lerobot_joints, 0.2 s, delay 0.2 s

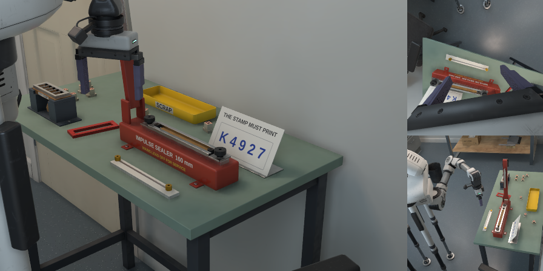R joints -64 113 64 125 56 96 106, 567 -41 213, 0 0 -100, -9 100 0, 110. Torso joints 524. Base. Camera -392 -667 609, 84 37 -40, 40 -92 -1
{"j1.pos": -64.0, "j2.pos": 112.9, "j3.pos": 63.8, "j4.pos": 125.4, "j5.pos": 56.2, "j6.pos": 96.2, "j7.pos": 105.9, "grip.pos": 100, "t1.pos": 523.5, "forward.pos": 0.0, "left.pos": 0.0, "turn_left.pos": 0.0}

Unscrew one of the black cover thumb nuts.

{"j1.pos": -45.9, "j2.pos": 111.3, "j3.pos": 70.9, "j4.pos": 118.2, "j5.pos": 62.2, "j6.pos": 95.2, "j7.pos": 80.1, "grip.pos": 100, "t1.pos": 523.9, "forward.pos": 0.3, "left.pos": -0.2, "turn_left.pos": 0.0}
